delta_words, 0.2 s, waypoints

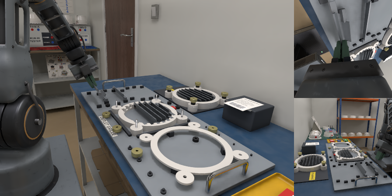R -215 240 792, 36 91 19, 81 -41 43, 2. Base. Camera 1129, 1 35 94, 100 -3 0

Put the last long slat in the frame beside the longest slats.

R right 34 up 6 near 26 tipaway 0 close 2 B500500500
